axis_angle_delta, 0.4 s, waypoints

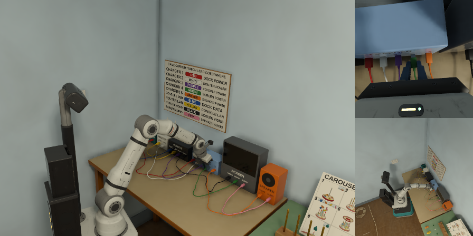R 691 102 44, 42 11 -90, 26 -97 0, 16. Base. Camera -265 -1194 970, 46 81 -36, 87 -49 3

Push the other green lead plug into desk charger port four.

position: 1.0 0.2 0.0; gripper: 0.8
base: 0.0 0.0 0.0
